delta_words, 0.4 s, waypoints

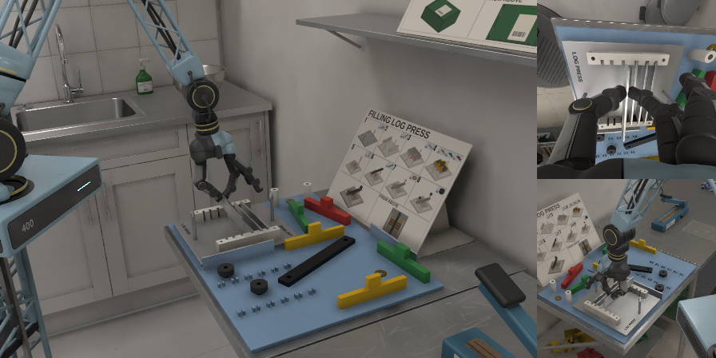R -151 574 1342, 11 99 6, 91 -12 40, 0, tips 0 -11 175, 30 95 177, 0 10 178, -30 95 176. Camera 1489, -2 37 93, 100 4 0

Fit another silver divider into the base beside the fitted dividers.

R left 1 down 9 away 1 tipaway 0t500528483i500500500m500455469r500501500
